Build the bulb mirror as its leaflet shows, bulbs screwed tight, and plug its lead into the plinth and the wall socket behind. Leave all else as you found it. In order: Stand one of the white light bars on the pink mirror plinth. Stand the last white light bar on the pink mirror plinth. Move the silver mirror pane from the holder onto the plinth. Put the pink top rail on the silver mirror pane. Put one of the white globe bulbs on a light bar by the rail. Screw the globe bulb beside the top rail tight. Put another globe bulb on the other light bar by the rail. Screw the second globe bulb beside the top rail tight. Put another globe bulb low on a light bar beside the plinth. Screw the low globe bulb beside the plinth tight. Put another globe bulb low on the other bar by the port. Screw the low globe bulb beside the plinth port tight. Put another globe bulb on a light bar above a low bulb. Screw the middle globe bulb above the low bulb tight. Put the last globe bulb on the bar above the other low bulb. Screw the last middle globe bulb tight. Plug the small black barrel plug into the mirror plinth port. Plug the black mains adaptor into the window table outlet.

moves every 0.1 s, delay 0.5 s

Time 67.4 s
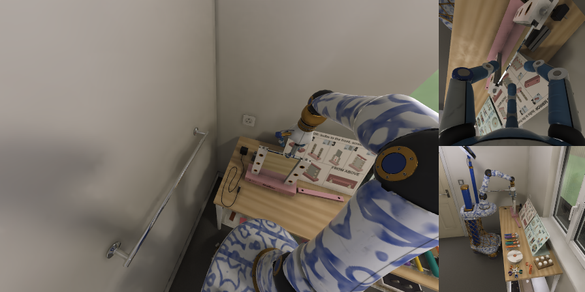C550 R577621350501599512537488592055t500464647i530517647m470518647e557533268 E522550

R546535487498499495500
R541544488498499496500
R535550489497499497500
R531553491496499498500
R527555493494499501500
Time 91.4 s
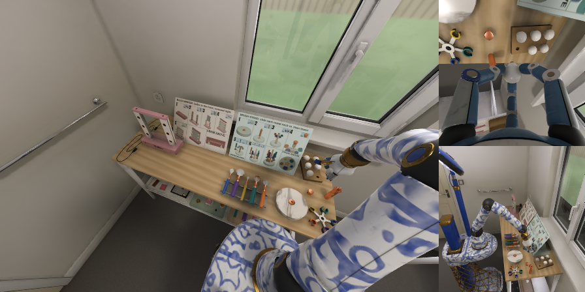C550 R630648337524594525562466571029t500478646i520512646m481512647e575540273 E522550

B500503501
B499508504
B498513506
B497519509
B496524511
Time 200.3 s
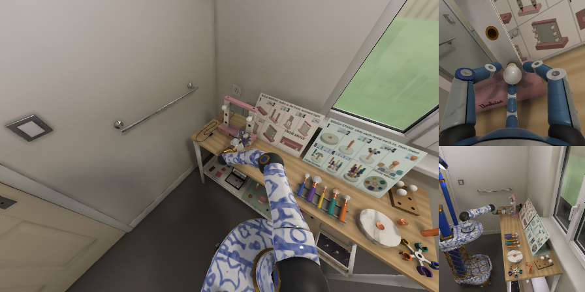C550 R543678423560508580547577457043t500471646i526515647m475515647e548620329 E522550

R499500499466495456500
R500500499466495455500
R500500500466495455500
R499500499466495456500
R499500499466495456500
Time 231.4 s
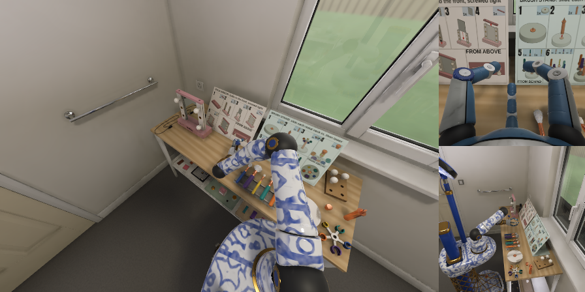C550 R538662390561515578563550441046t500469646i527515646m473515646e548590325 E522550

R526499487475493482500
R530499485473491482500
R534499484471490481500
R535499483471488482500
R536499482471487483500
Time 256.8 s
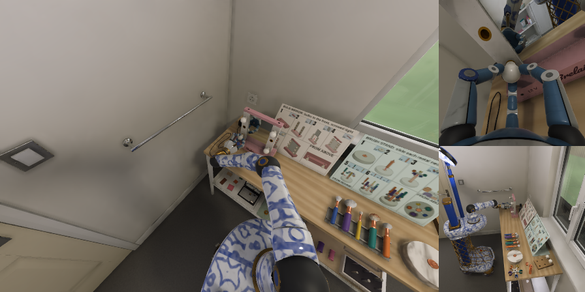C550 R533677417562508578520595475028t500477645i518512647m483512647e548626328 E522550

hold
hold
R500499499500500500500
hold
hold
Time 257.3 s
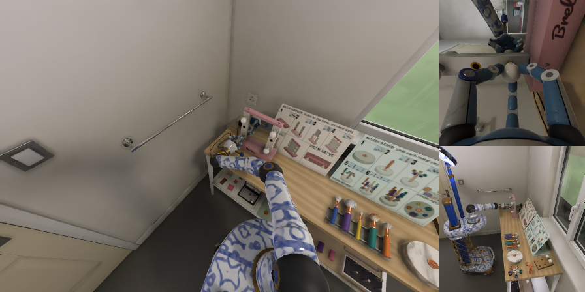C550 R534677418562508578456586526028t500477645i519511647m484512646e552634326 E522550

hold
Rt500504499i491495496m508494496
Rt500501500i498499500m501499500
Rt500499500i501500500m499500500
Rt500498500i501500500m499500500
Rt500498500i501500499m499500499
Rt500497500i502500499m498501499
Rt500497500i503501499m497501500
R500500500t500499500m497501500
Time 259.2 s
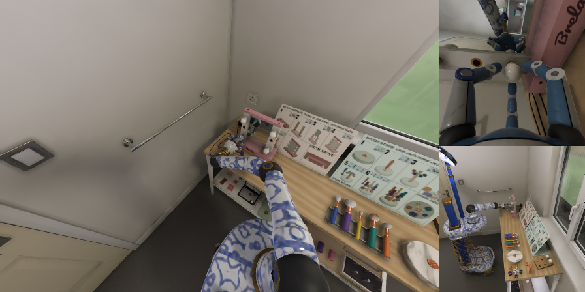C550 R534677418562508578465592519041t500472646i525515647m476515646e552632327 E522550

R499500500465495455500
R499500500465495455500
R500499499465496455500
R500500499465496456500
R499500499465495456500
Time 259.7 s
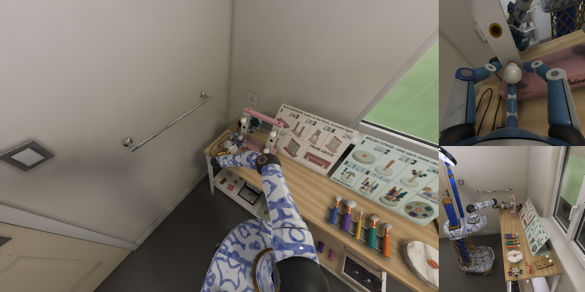C550 R533676417560508580552571453043t500471647i526515647m475515646e546621329 E522550

R499499499465495455500e487493499
R500500499466495455500
R501500500466495455500
R499500500465495455500
R499500499466495456500
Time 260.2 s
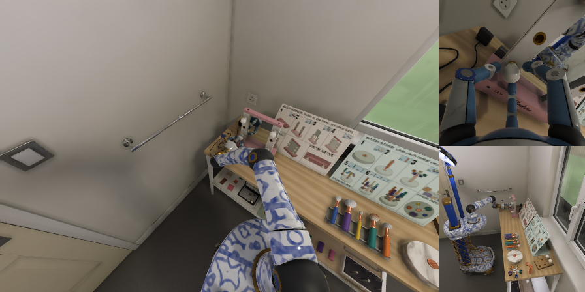C550 R533677417561510579578471444043t500471647i526515647m475515646e537613329 E522550

R500500499471496463500
R501499500484498480500
hold
hold
hold
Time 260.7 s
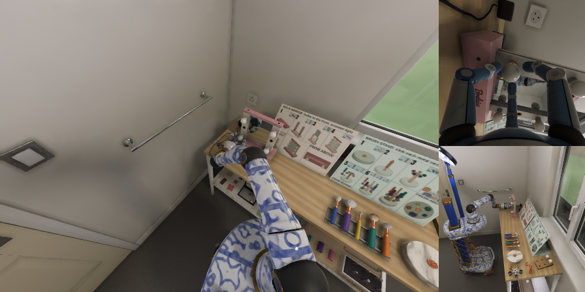C550 R533677417561509579520402496043t500471647i526515647m475515646e529609327 E522550

hold
hold
R499500499
hold
hold
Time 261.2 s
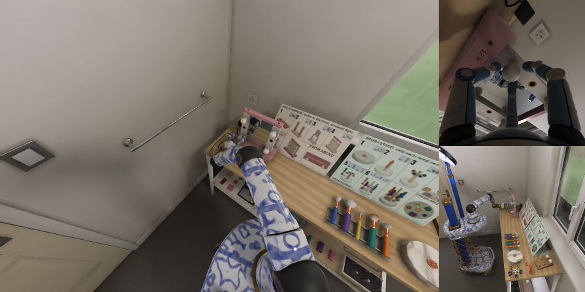C550 R533677417561510579485404523043t500471647i526515647m475515646e526608327 E522550

hold
Rt500505500i495497499m503498500
hold
Rt500505500i495497500m503498501
Rt500505500i496497500m504498500
Rt500505500i496497500m504497500
Rt500500499i495497500m505497500
Rt500502499i499499499m501499499
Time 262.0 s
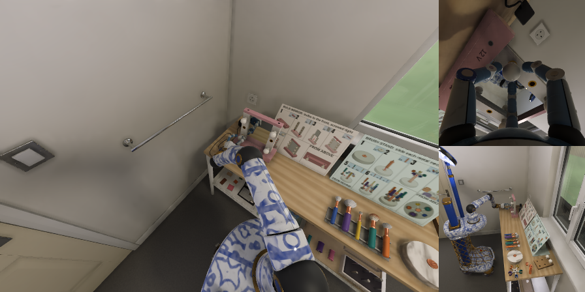C550 R533677416561510579485404523039t500473647i524514647m476514646e526608326 E522550

Rt500506497i494497497m505497497
Rt500511496i489494494m510495495
Rt500513495i486492493m514492494
R501499500506501507500
R502499502519504524500
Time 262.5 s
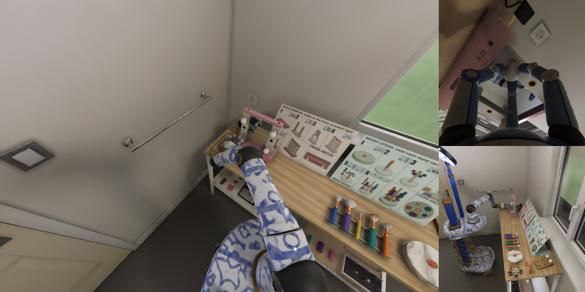C550 R533677416561510579485404523030t500476647i519511647m480512647e526608327 E522550

R503500503530506539500m511492494
R502500502534506544500t500507498i491496497m506495497
R502500502536506545500t500505499i493497498m504495498e518510503
R502500502536506545500
R502500502535505545500
R502500502536505545500
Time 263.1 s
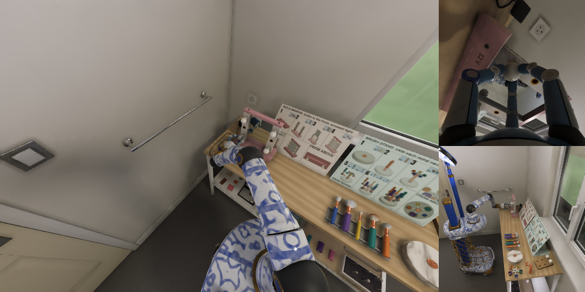C550 R533677417561510578503401510026t500479646i518510646m482512646e527609327 E522550

R503500502535506544500
R503500503535506544500t500505498i494495497m506497498
R503500503536506545500
R503500502536505545500
R503500502536505545500
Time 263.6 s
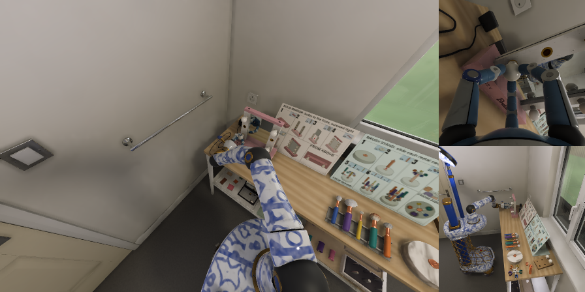C550 R533676417562510578571450451027t500479647i518511646m481511646e535612328 E522550

R502499503535506544500
R502499503535506545500
R503500502536506545500i492495496
R502500502536506545500
R502500503535506544500
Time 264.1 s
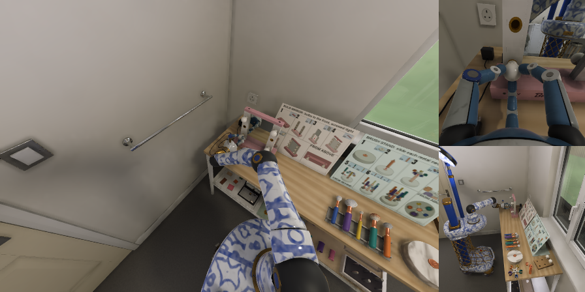C550 R533676417562510578568544441026t500480646i519511646m482511646e543618329 E522550

R502500503530504538500
R502500502516502520500t500503499i490496496m503494498
hold
R502500503501500501500
hold
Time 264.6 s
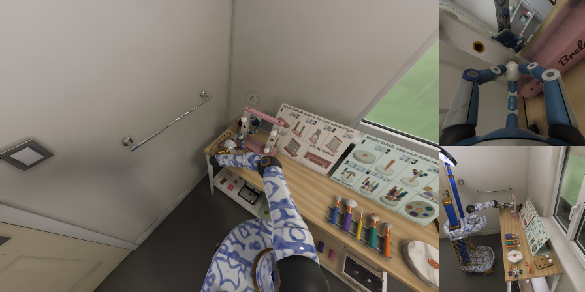C550 R533675417562510578488599497026t500480646i519511646m483512646e549626328 E522550

hold
R500500500
hold
hold
hold
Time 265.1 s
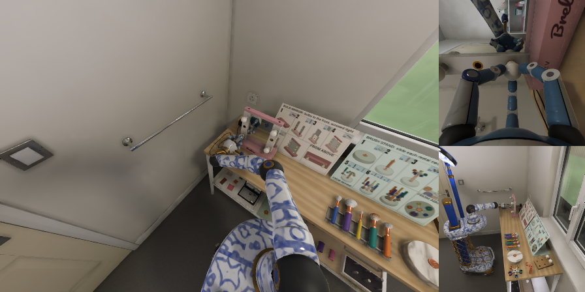C550 R533675417562510578455586525026t500480646i519511646m483511646e552631327 E522550

R500500500
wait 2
Rt501505498i493496497m503497498
Rt500504499i495497498
Rt500501499i498499499m501499499
Rt500499500i501500500m499500500
Rt500499500i501501500m499501500
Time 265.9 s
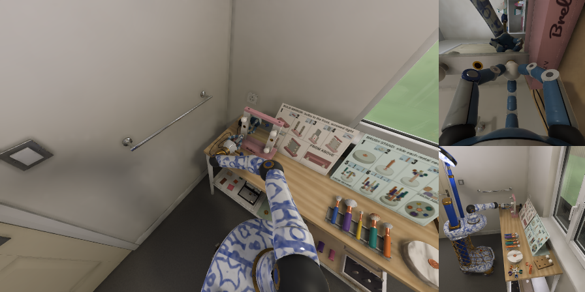C550 R533676417562510578455586525025t500479646i518510646m482510646e552631327 E522550

Rt500498500i501501500m498501500
Rt500497500i502501500m498501500
Rt500494500i504503500m495503500
Rt500494500i506503500m495503501
hold
Ri503501500m497502500
R500500500498500498500i501500500m498501500
R501499501487497483500
R503498503473494465500
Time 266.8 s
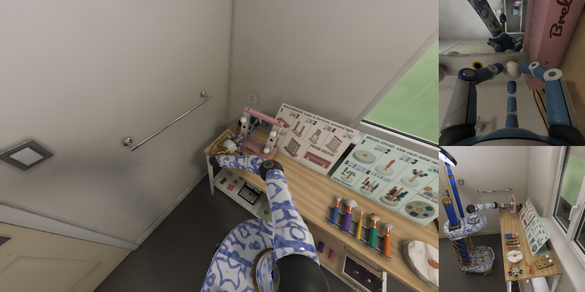C550 R533676417562510578455586525035t500473646i522513646m478513646e552631327 E522550

R502499502466494457500
R500499500465494456500
R500499500465494456500
R501499500464494456500
R501499500465494456500
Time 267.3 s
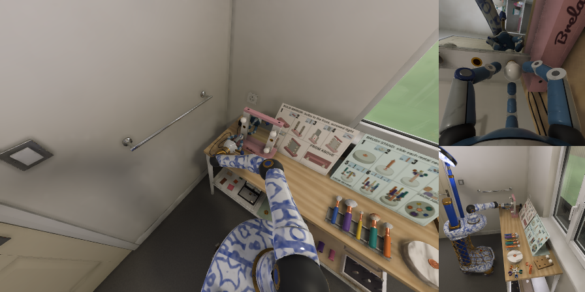C550 R533676417561510578465592516043t500471646i526515646m475515646e552629327 E522550

R500499500465494456500
R499500500465494456500
R499500500466494457500
R500500500466494456500
R500499500465494455500
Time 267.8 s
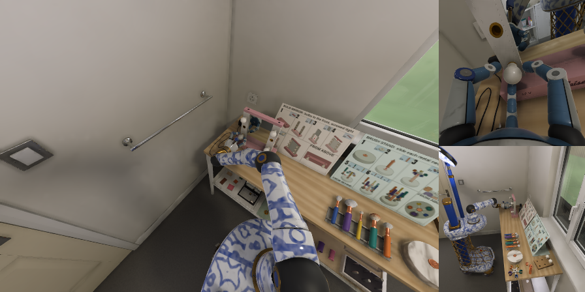C550 R534675418560511579552569451043t500471646i526515646m475515646e546618329 E522550

R500500500465494455500
R500500500465494456500e489494498
R500500500465494456500
R501500500466494455500
R500500499466494455500
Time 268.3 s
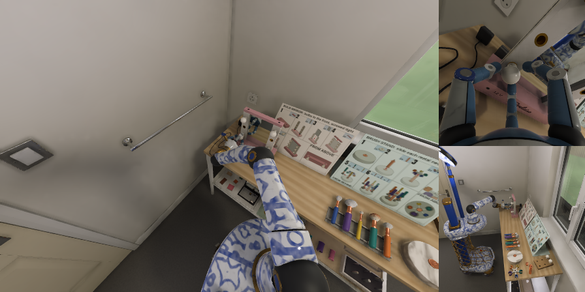C550 R534675418560512579579480442043t500471646i526515646m475515646e537611329 E522550

R500501499467494458500
R500500500478496473500
hold
hold
hold
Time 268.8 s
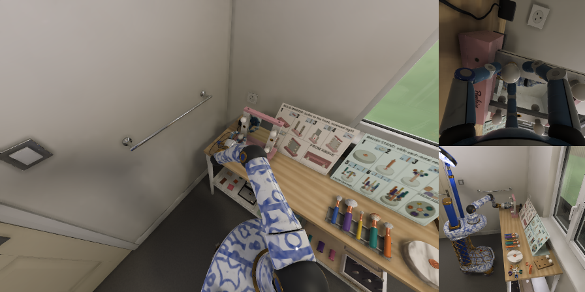C550 R534675418561511578528404492043t500471646i526515646m475515646e529607327 E522550

Rt500504500i496498500m504498500
hold
Rt500504500i496498500
Rt500504500i496498500m504498500
Rt500504500i496498500
Rt500499500i496498500m504498500
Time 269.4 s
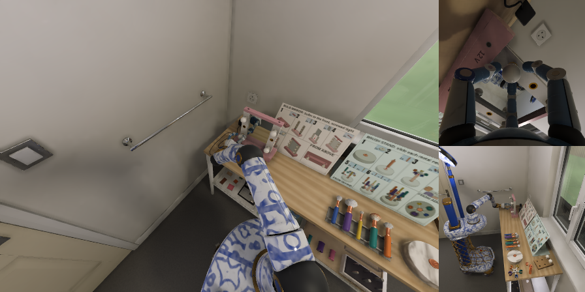C550 R534675418561512578487404524043t500471646i526515646m475515646e525606326 E522550

Ri501500500m504498500
Rt500504498i496498498m503498498
Rt500510497i490495496m508495496
Ri489494495m509495495
R500499499506502508500
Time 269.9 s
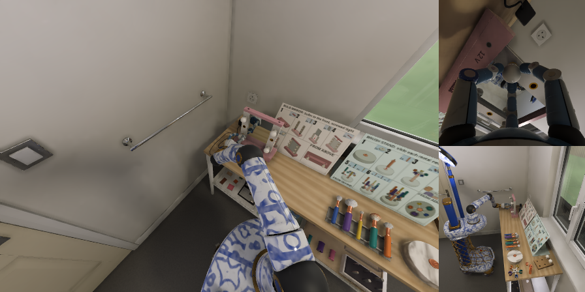C550 R534675418561512578488404524032t500476647i521512647m480512646e525606326 E522550

R500499499520505526500
R500499499531506539500
R499499499535507544500t500509497i489494496m510494496
R499499499535507544500t500511496i488494495m511493495e517507503
R499499500535507544500t500512495i487493494m512493494
R500498500536507545500
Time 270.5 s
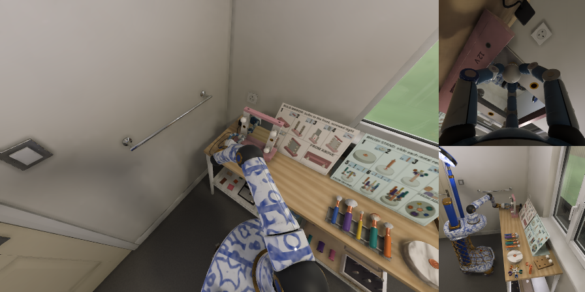C550 R534675418561512578493402521029t500476646i520511646m482511646e526606326 E522550

R500498499535507544500m513493493
R500498499536507544500
R499498499535507543500
R499499499535507544500
R499499499535507544500t500510496i489491494m515492492
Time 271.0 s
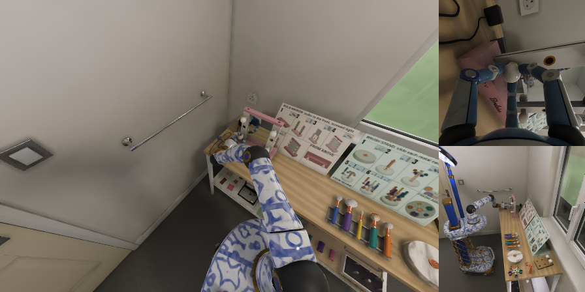C550 R534676418562513577564434460028t500476646i518511646m481511646e533609328 E522550

R499499500535507544500
R499499500535507544500
R500499499536507545500
R499499499536507544500t500507498i486491493m513489493
R499498500535507543500e515520496
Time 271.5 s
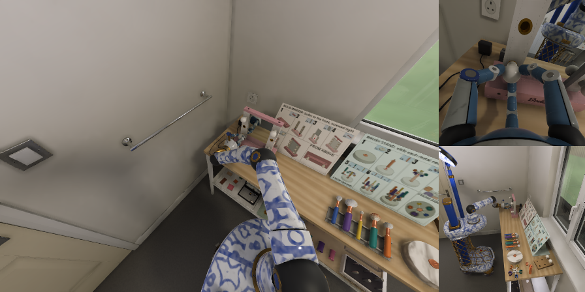C550 R534675418562512578570535438028t500478646i518512646m480512647e541614329 E522550

R499498500535507544500
R500499500529505536500
R499499499515502518500i484492492
R499499499504500505500
hold
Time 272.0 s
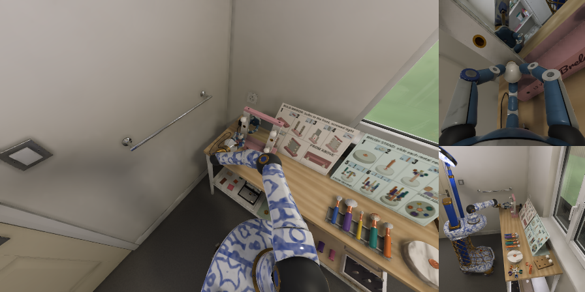C550 R534675418562512578502599483028t500479645i520512647m482513646e548622328 E522550

Rt500508497i483494492m511489494
R500499500500500500500
hold
hold
hold
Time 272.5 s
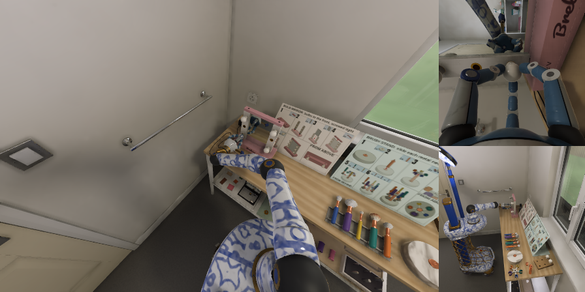C550 R534675418562512578454586523028t500478646i520511647m483513646e552629327 E522550

Rt500505498i489496495m508493496
Rt500501499i497499499m502498499
Rt500499500i501500500m499500500
Rt500499500i501501500m499501500
Rt500498500i501501500m498501500
Rt500497500i501501499m498501500
Rt500495500i503502499m495502500
Rm495501500
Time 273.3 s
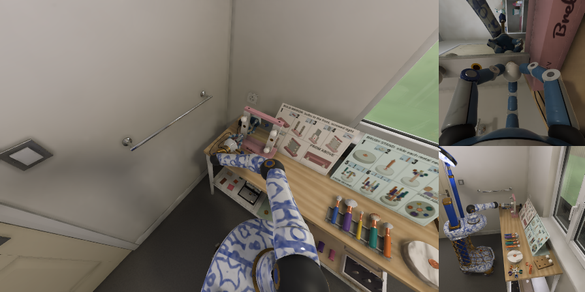C550 R534675418562512578454585524030t500477646i521512647m482513646e552629327 E522550

hold
Rt500498501i501500500m497500500
R500500499495499494500i500499500
R500500500482496477500
R500499500470494462500
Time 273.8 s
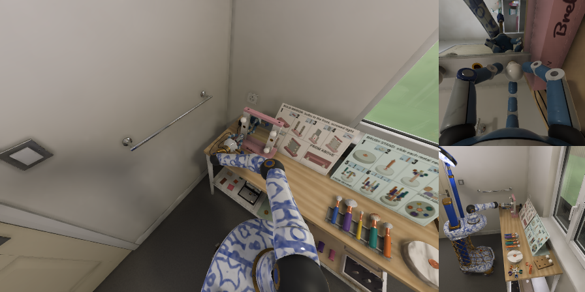C550 R534675418562512578454586523037t500474646i525515647m479514646e552629327 E522550

R500498500466493457500
R499498500465493456500
R500499500465493456500
R500500500464493456500
R499500500465493456500
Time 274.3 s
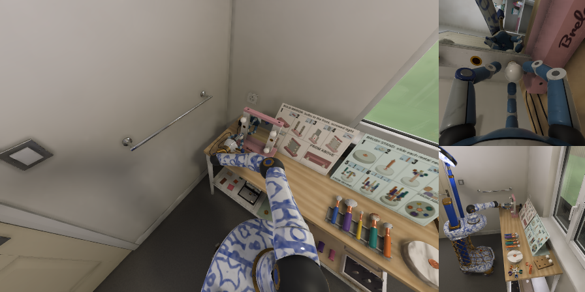C550 R534675418561512578475597505043t500470647i526515647m474515646e552627328 E522550

R499500500465493456500
R500500500465493456500
R500500499465493456500
R500500499465493455500
R500500499464493455500
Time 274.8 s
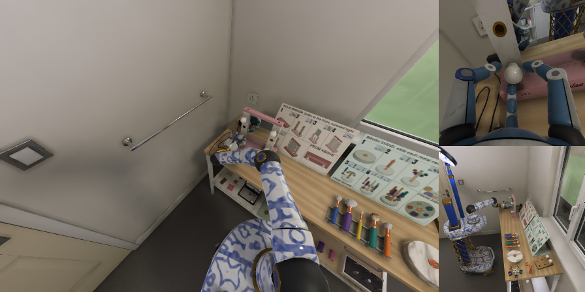C550 R534675418561513578555565447043t500470647i526515647m474515646e545617329 E522550

R500500500465493457500e490492498
R500500499465493456500
R500500499466493456500
R501500499466493456500
R501500499465493456500
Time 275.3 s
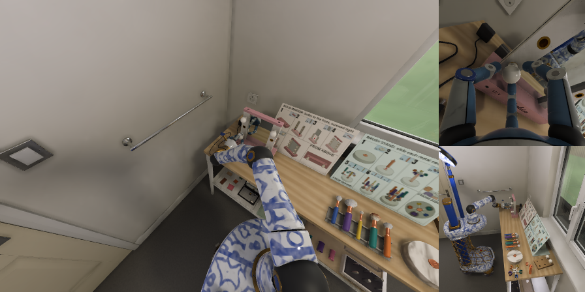C550 R534675418561513578576463447043t500470647i526515647m474515646e536610328 E522550

R500500500469494462500
R500500500482496478500
hold
hold
Rt500502500i499500500m501500500
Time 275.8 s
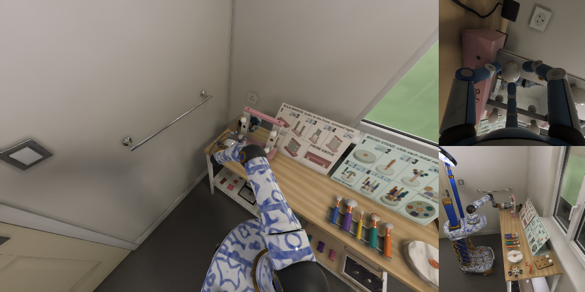C550 R534675418561513578524403497043t500470647i526515647m474515646e529606327 E522550

Rt500506500i496498500m504498500
hold
Rt500506500i496498500m504498500
Rt500501499i496498500m504497500
Rt500500499i496498500m504497500
Ri496498500m504497500
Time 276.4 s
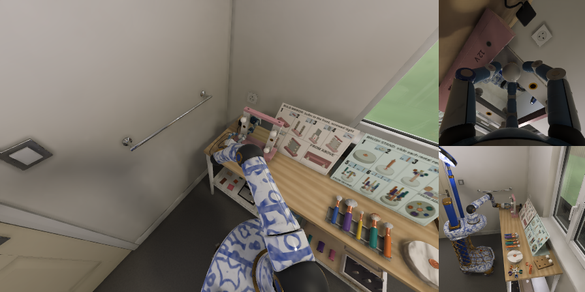C550 R534675418561514578488404526043t500471647i526515647m474515646e526605326 E522550

Ri499500500m504498500
Rt500505499i495497498m505498498
Rt500510497i489494495m510495495
Rt500512496i486492493m513493493
R500500500510503512500t500509496i488493494m511494494
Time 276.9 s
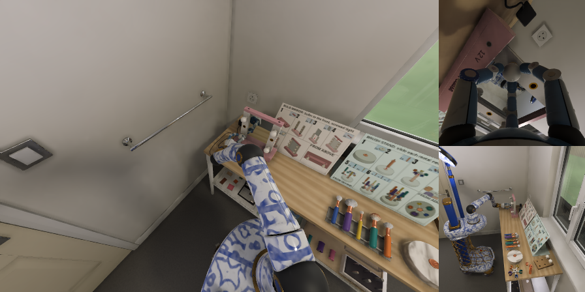C550 R534675418561514578488404526032t500475647i521512647m480511647e526605326 E522550

R500500500524506530500
R500500501531507540500t500510496i487493494m511493494
R500499501533507542500t500511496i485492493m513492493e516507504
R500499500533507542500t500512495i485491492m515490492
R500499501533507542500
R500499501534508542500i486492493m516491491
R499499501533508541500
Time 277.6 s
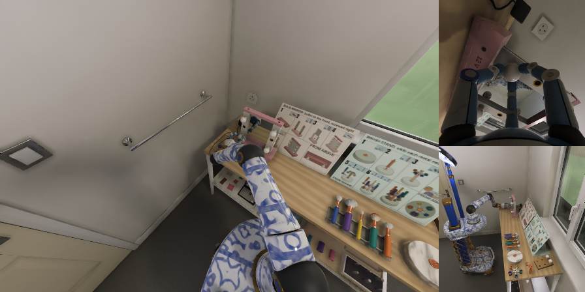C550 R534675418562514577511401509028t500477646i519511646m482511646e527606327 E522550

R499498501534508541500
R499498501534508542500m518490490
R500498501534507543500
R500498501534507542500t500509496i486489492
R500498501534508542500
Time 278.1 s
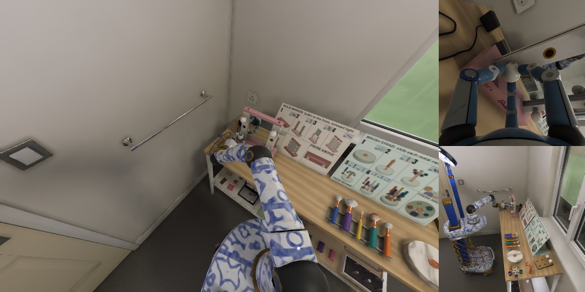C550 R534675418562514578573452451027t500478646i517511645m481511647e535609328 E522550

R499498501533508541500
R500498501528507535500
R500498501522505527500t500507498i483488491m515487491e510512499
R500498501518504522500
R499498501517503520500i480490490m513487492
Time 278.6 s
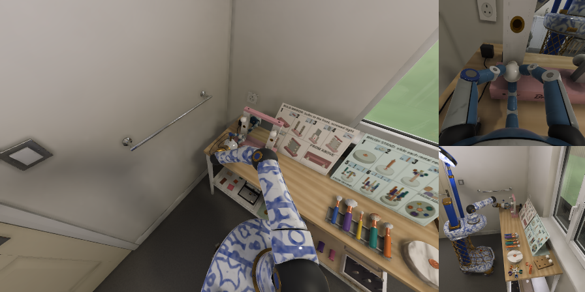C550 R533675418561514578563550441027t500480645i518512646m482512646e542614329 E522550

R500498501516503520500
R500498501516504520500i479493490m511487492
R500499501517504520500
R500499501517503520500i478494490m509485493
R500499501513502516500i478496490m508485493
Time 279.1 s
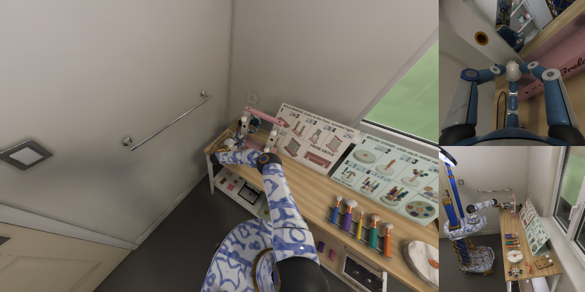C550 R534675418562514577514595471026t500480645i521511647m484513646e548621328 E522550

R500499501509502511500
R500500500499500499500i476499490m506485494
Rt501502499i481502493m502491497
Rt500499500i486502495m500495499
hold
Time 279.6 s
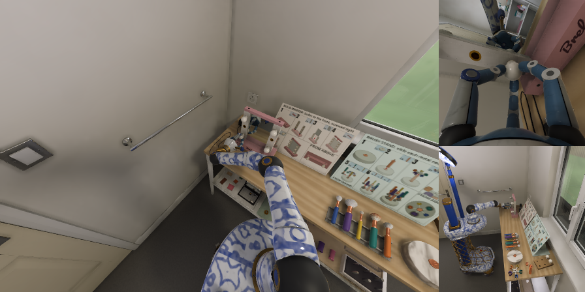C550 R533675418562513578472596505026t500480645i523508647m487513645e550625328 E522550

Ri487501496m501497500
Ri488501496
R500500501503499504500t500501500
R500500501507499509500
R501500502509500511500
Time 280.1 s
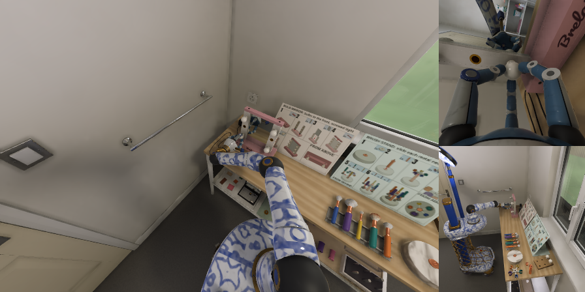C550 R533675418562514577468594509026t500479645i521509646m484508644e551626328 E522550

R501499502510500512500i490499497m502498499
R501500501510500512500t501502499
R500500501509499512500
R500500502509499512500m503497499
R500500502509500511500
R500500502506500507500
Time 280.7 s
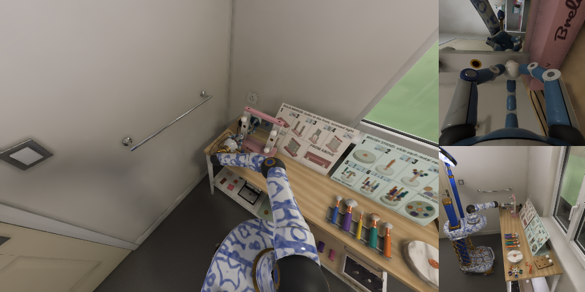C550 R533675418560513579456588519026t500478646i519511646m483508645e553627328 E522550

Rm502496499
hold
hold
R500500500500500500500
hold
